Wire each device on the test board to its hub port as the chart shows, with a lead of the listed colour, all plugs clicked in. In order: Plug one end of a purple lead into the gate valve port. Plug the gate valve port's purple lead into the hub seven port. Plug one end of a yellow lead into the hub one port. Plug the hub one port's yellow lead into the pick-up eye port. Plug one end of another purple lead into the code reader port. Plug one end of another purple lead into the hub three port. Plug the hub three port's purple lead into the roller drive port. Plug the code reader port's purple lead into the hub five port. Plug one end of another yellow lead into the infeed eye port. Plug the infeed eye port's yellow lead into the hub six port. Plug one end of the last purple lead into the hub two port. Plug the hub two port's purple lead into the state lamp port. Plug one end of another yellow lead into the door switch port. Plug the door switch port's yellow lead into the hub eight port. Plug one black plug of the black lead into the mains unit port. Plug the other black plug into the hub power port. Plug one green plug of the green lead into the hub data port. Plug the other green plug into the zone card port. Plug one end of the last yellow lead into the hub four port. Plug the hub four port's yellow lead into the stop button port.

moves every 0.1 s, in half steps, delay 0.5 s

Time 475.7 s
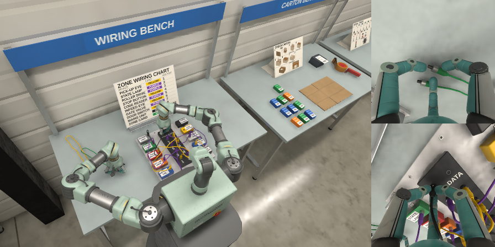C551 R489817486499600500571500430008t500487646i509507645m491506646e559757471 L424831419500600500417500444030t500526632i518489632m481489632e400751356

hold
hold
L500500500
L500500500
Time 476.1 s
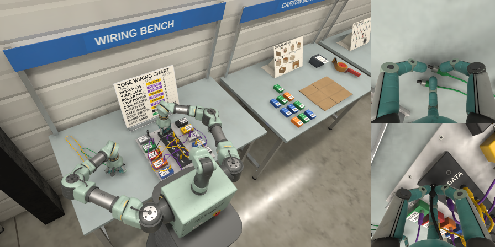C551 R489817486499600500571500430008t500487646i509507645m491506646e559757471 L424831419500600500417500444029t500523632i520489632m481489632e400751356

hold
L502500499
L502500499
L502502499
L502504499
L503508501
L503512501
L503514501
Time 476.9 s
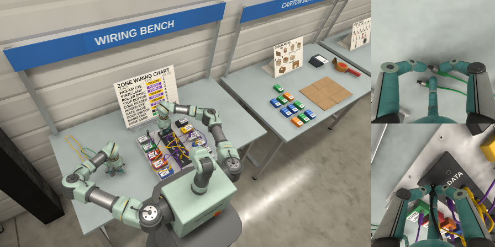C551 R489817486499600500571500430008t500487646i509507645m491506646e559757471 L424831419500600500417500444029t500523632i520489632m481489633e400751356

L503512501
hold
hold
L500500500
